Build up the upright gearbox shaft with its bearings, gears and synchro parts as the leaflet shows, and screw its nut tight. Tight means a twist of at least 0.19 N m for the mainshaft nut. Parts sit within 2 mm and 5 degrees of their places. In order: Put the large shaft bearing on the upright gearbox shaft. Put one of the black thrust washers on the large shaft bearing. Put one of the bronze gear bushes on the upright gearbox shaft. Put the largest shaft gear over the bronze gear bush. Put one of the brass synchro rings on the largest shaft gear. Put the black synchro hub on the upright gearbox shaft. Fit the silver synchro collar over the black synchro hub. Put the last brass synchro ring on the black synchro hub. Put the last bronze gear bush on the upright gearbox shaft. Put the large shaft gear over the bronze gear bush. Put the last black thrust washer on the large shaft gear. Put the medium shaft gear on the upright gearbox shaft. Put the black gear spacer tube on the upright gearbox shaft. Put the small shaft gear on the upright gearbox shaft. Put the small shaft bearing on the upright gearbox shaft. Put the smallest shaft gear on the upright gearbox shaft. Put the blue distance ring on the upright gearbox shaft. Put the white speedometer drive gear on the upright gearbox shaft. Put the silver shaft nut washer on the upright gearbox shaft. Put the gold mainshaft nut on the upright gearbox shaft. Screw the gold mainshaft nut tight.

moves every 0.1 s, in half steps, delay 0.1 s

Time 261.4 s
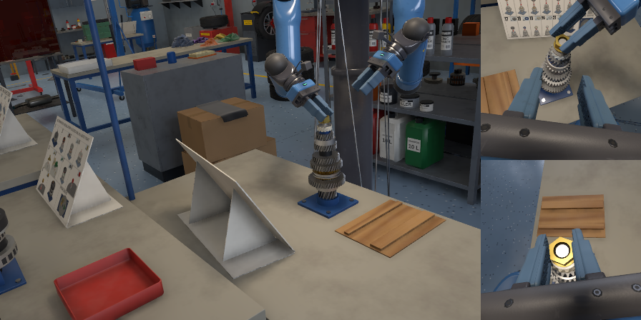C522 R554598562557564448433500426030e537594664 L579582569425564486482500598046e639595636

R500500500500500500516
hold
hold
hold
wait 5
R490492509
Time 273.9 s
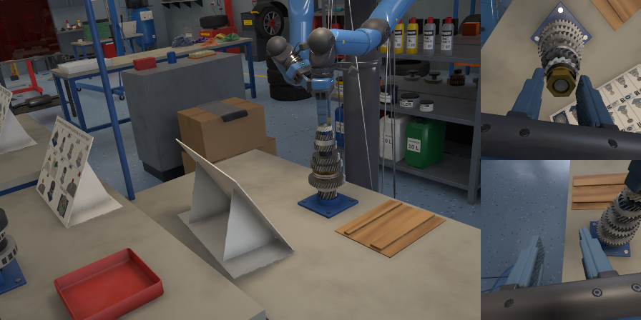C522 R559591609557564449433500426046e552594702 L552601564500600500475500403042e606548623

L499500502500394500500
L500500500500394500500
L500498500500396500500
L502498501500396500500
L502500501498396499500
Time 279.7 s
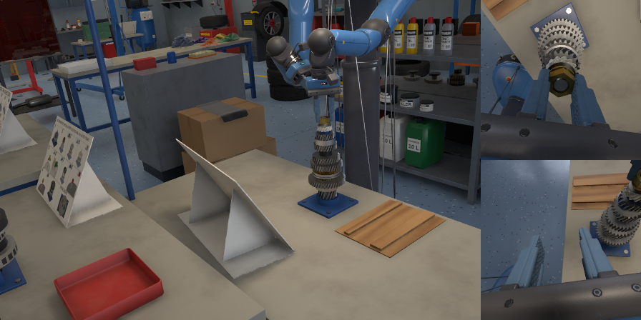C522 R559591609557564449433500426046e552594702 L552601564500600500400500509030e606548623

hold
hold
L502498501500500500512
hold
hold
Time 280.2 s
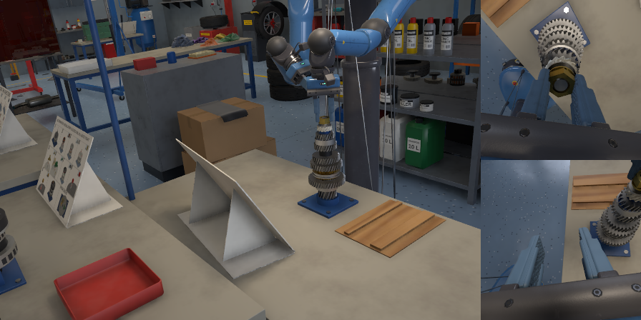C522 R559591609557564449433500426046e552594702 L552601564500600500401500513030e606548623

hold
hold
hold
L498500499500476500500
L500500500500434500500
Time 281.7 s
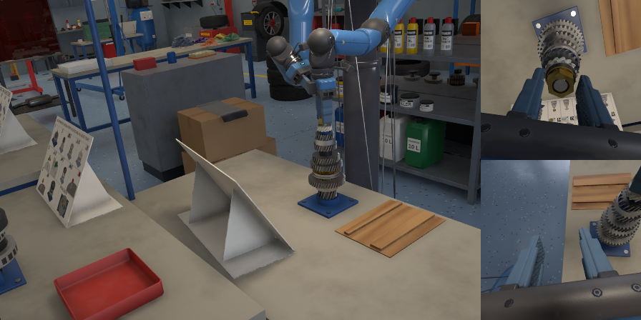C522 R559591609557564449433500426046e552594702 L552601564500600500525500403042e606548623

L500498500500396500500
L502500501500396500500
L502500501498396499500
L500500500498396499500
L499498502500396500500
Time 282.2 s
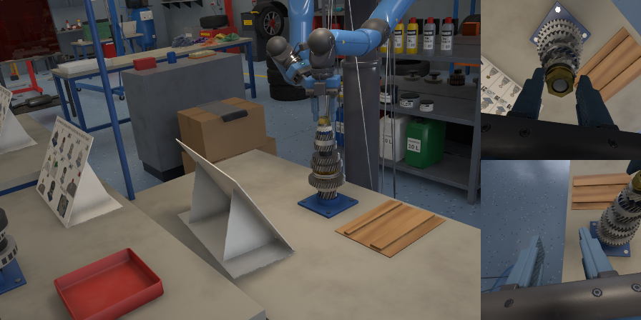C522 R559591609557564449433500426046e552594702 L552601564500600500595499469042e606548623

L499498502500396500500
L500500500500396500500
L500500500499396502500
L500500500499394502500
L502500501500394500500
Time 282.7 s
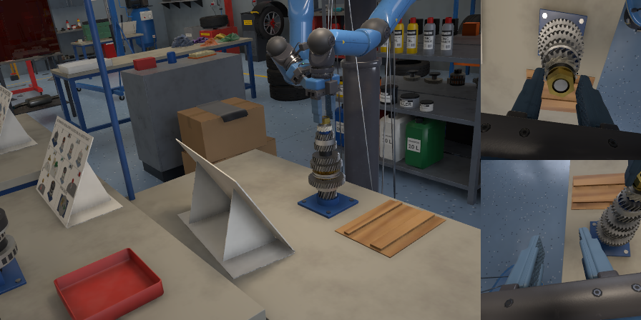C522 R559591609557564449433500426046e552594702 L552601564500600500577500564042e606548623

L500498500500396500500
L500498500500396500500
L500500500500396500500
L500500500500396500500
L500498500500420500500
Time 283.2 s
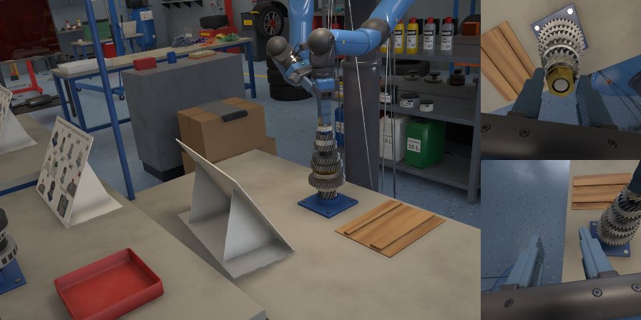C522 R559591609557564449433500426046e552594702 L552601564500600500487500599042e606548623

L502498501500462500500
hold
L499500502
hold
L500500500500500500478
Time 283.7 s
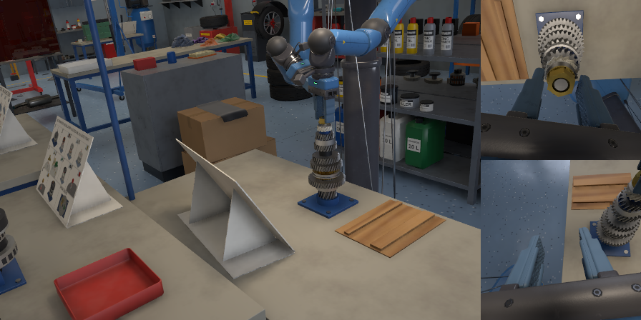C522 R559591609557564449433500426046e552594702 L552601564500600500461500592042e606548623

hold
hold
hold
hold
hold
L500498500500524500500
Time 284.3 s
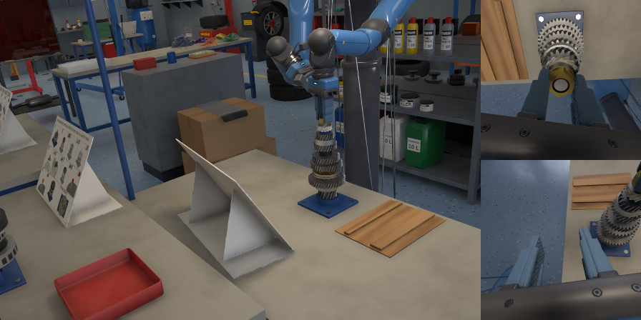C522 R559591609557564449433500426046e552594702 L552601564500600500461500592030e606548623

L500498500500568500500
L500498500500596500500
L500500500500604500500
L500500500500604500500
L500500500500604500500
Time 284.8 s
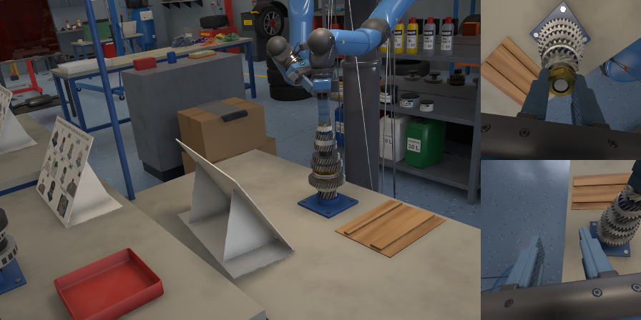C522 R559591609557564449433500426046e552594702 L552601564500600500534500594029e606548623

L500500500500606500500
L500500500500606500500
L499500502500604500500
L501500503500604500500
L501500503500604500500
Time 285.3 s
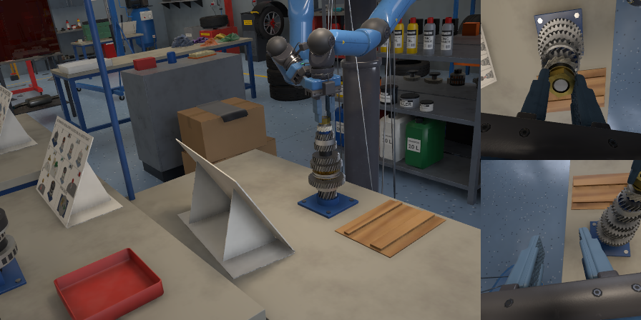C522 R559591609557564449433500426046e552594702 L552601564500600500598500522029e606548623

L501500503500606500500
L501500503500606500500
L502500501500604500500
L502500501500604500500
L502500501501604498500
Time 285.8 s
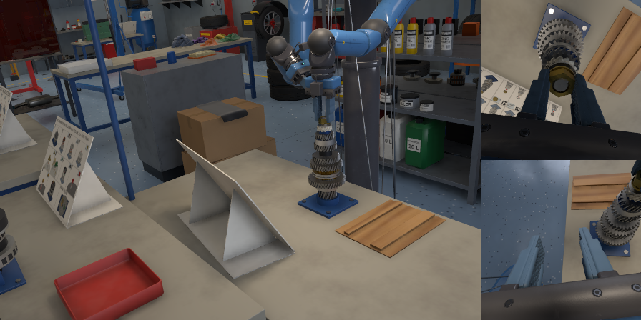C522 R559591609557564449433500426046e552594702 L552601564500600500571500429029e606549623

L502500501501606498500
L502500501500606500500
L502500501500604500500
L502500501501604498500
L502500501501604498500
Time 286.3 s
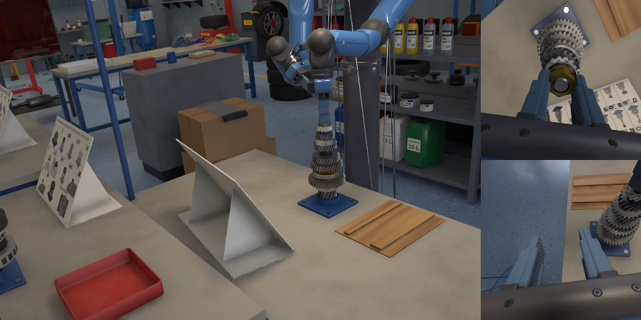C522 R559591609557564449433500426046e552594702 L552601564500600500478500403030e606548623

L502500501500604500500
L502500501500604500500
L502500501501604498500
L502500501500606500500
L502500501500606500500
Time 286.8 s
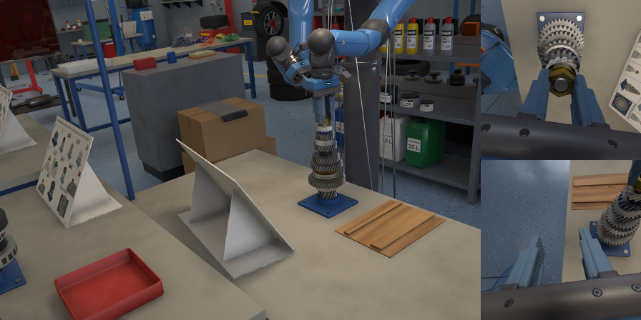C522 R559591609557564449433500426046e552594702 L552601564500600500406500467030e606548623

L502500501501580498500
L500498500500538500500
hold
hold
L500498500500500500513
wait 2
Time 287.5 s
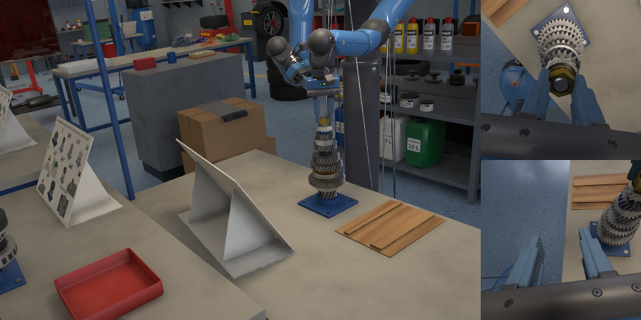C522 R559591609557564449433500426046e552594702 L552601564500600500401500513029e606548623

hold
hold
L502500501
L502500501500492500500
L500500500500454500500
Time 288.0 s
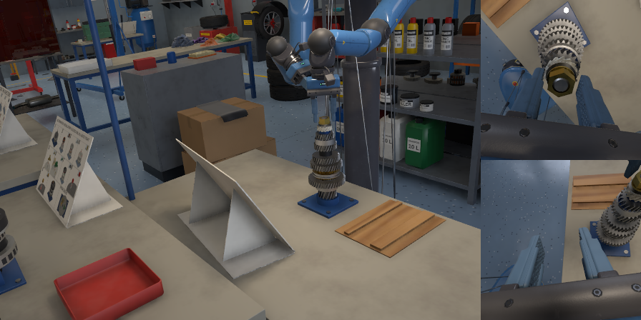C522 R559591609557564449433500426046e552594702 L552601564500600500401500513042e606548623

L500500500500416500500
L499500502500400500500
L501500503500396500500
L500498500500394500500
L500498500500394500500
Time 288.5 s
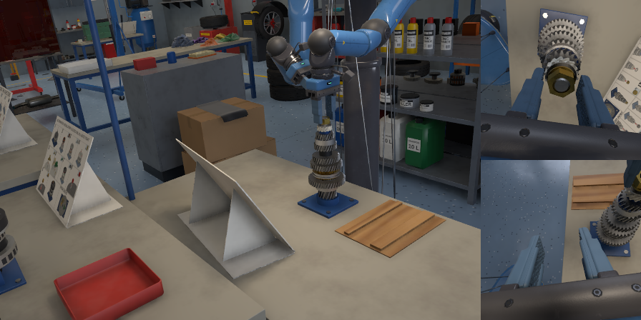C522 R559591609557564449433500426046e552594702 L552601564500600500424500435043e606549623

L500498500500396500500
L502500501500396500500
L500500500500396500500
L500500500500396500500
L500498500500396500500
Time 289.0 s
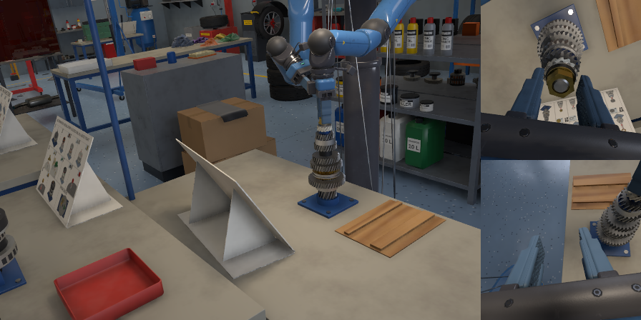C522 R559591609557564449433500426046e552594702 L552601564500600500514500401043e606548623

L499500502500396500500
L499500502500396500500
L502500501500396500500
L502498501500396500500
L500500500500394500500
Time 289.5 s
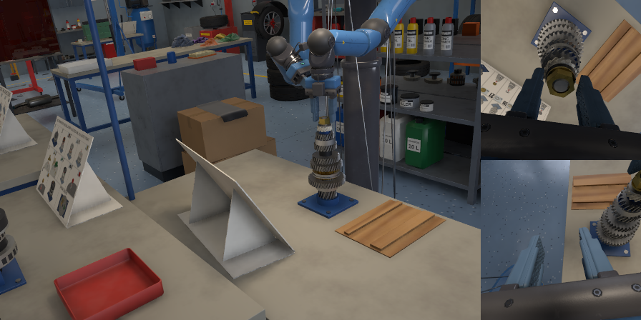C522 R559591609557564449433500426046e552594702 L552601564500600500591500459043e606548623

L500500500500396500500
L500498500500396500500
L500498500500394500500
L500500500500396500500
L500500500500396500500
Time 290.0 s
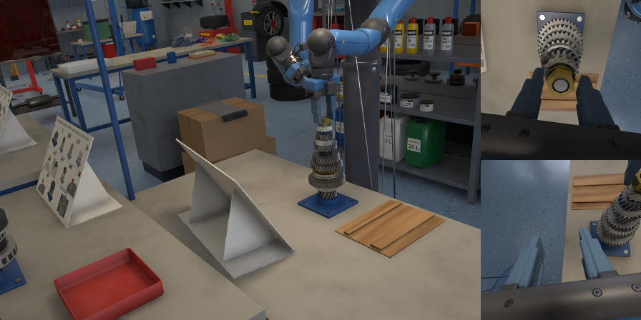C522 R559591609557564449433500426046e552594702 L552601564501600500583499556043e606548623

L500498500497396501500
L500498500497396501500
L501500503500396500500
L501500503500396500500
L500500500500402500500
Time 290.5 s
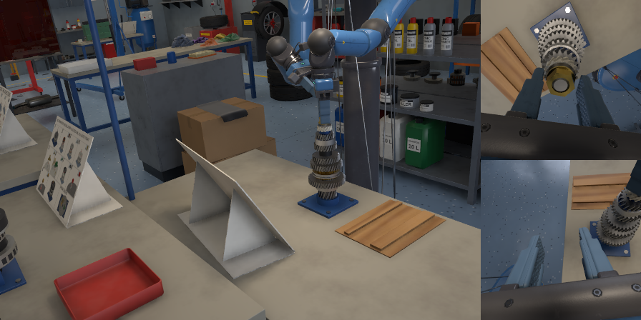C522 R559591609557564449433500426046e552594702 L552601564500600500498500600043e606548623

L500500500500440500500
L500498500500480500500
hold
hold
L500500500500500500478
hold
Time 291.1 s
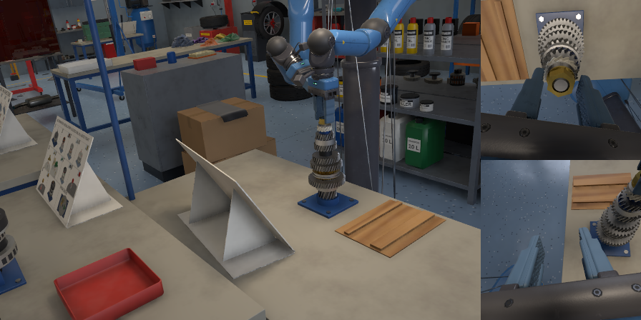C522 R559591609557564449433500426046e552594702 L552601564500600500462500592042e606548623

hold
hold
hold
hold
L502500501500508500500
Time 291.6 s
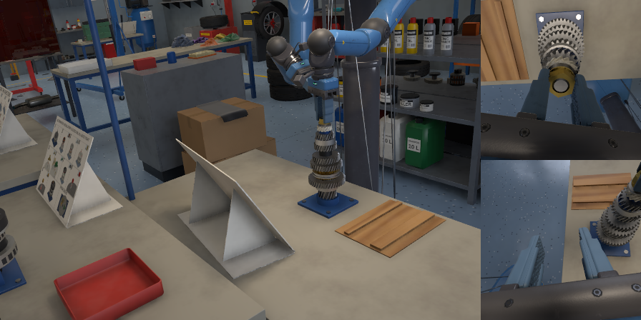C522 R559591609557564449433500426046e552594702 L552601564500600500461500592030e606548623

L502500501500546500500
L500500500500584500500
L500500500500602500500
L500500500500604500500
L502500501500604500500
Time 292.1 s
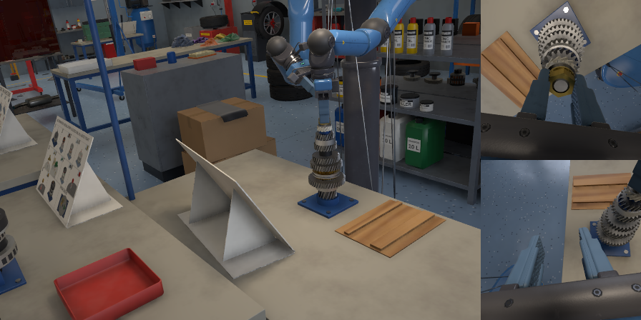C522 R559591609557564449433500426046e552594702 L552601564500600500525500597030e606548623

L502500501500606500500
L502500501500606500500
L502500501500604500500
L500500500500604500500
L500500500500604500500
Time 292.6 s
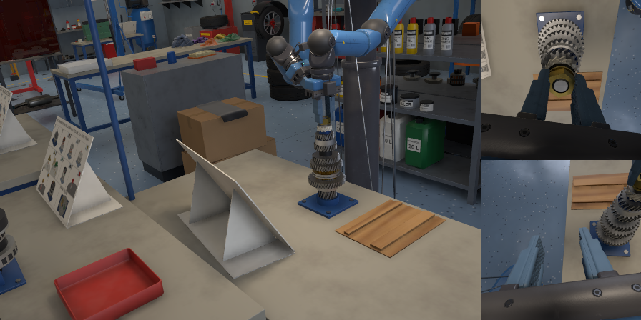C522 R559591609557564449433500426046e552594702 L552601564500600500595500531030e606549623

L500500500500604500500
L502500501501604498500
L502500501501606498500
L502500501500606500500
L502500501500604500500
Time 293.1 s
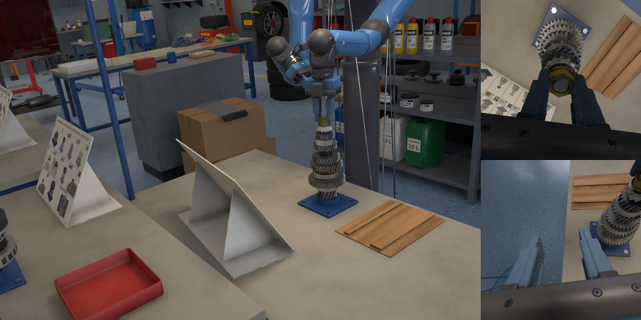C522 R559591609557564449433500426046e552594702 L552601564500600500577500436030e606548623

L502500501501604498500
L502500501501604498500
L500500500500604500500
L502500501500606500500
L502500501500606500500
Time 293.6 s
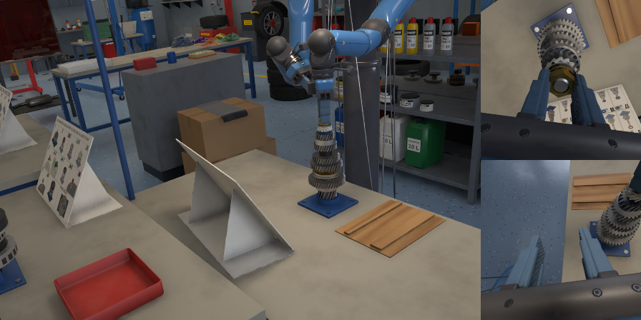C522 R559591609557564449433500426046e552594702 L552602564500600500488500401030e606548623

L502500501500604500500
L502500501500604500500
L502500501500604500500
L500500500500604500500
L500500500500604500500
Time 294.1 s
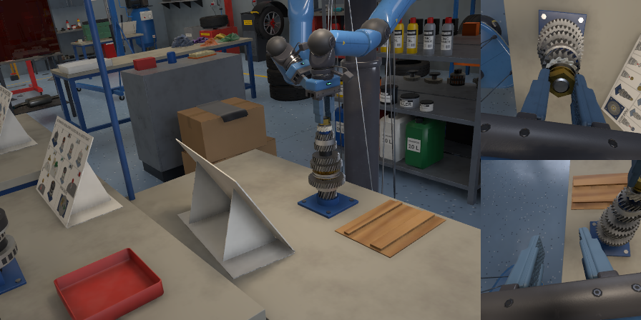C522 R559591609557564449433500426046e552594702 L552602564500600500410500457030e606548623

L502500501500598500500
L502500501500560500500
L502500501500520500500
hold
hold
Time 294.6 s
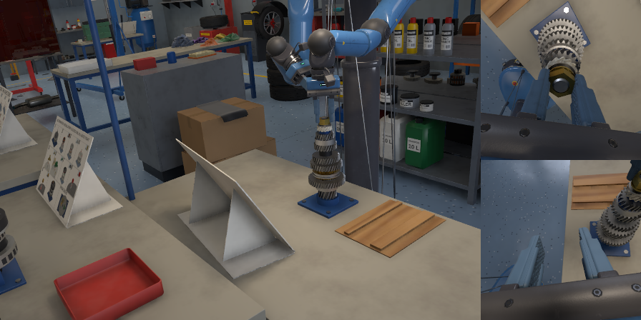C522 R559591609557564449433500426046e552594702 L552602564500600500401500513030e606548623

L502500501500500500512
hold
hold
hold
L500498500500494500500
L498498499500456500500
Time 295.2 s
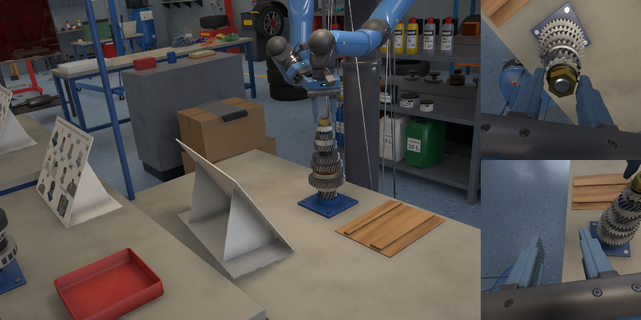C522 R559591609557564449433500426046e552594702 L553602564500600500401500512042e606548623

L497498501500416500500
L499498502500398500500
L500500500500396500500
L500500500500396500500
L502498501500396500500
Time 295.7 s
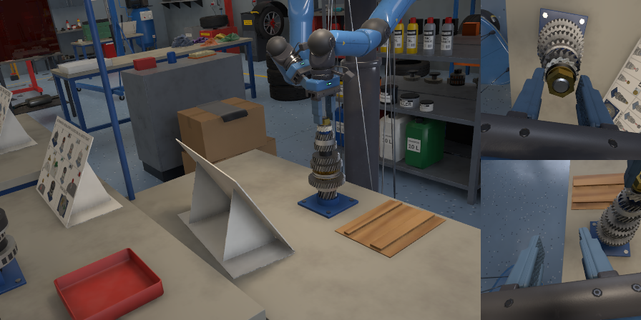C522 R559591609557564449433500426046e552594702 L552602564500600500424500435042e606548623

L502498501500394500500
L500500500500394500500
L500500500500396500500
L500498500500396500500
L499498502501396498500
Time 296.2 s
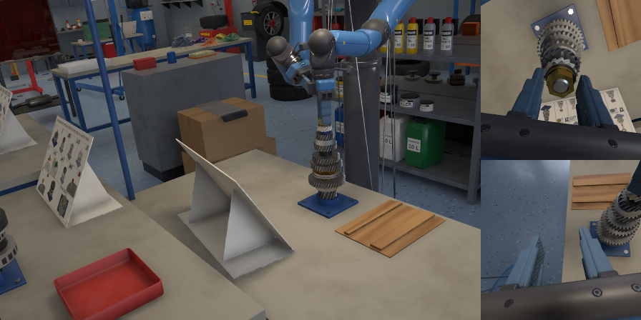C522 R559591609557564449433500426046e552594702 L552602564500600500514500401042e606549623

L499500502500396500500
L500500500500396500500
L502500501500396500500
L500498500500396500500
L500500500500396500500
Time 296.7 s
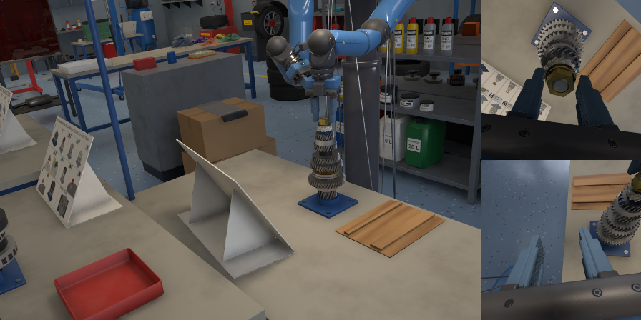C522 R559591609557564449433500426046e552594702 L552602564500600500591500459042e606548623

L500498500500396500500
L502500501500396500500
L500500500500396500500
L500500500500396500500
L500498500500394500500
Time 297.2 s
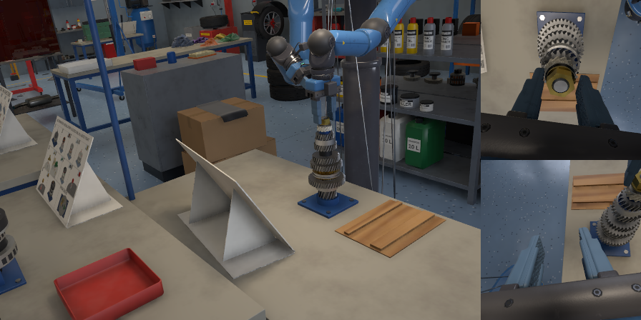C522 R559591609557564449433500426046e552594702 L552602564500600500583500555042e606548623

L499500502498396499500
L499500502498396499500
L502500501500396500500
L502498501500396500500
L500498500500402500500
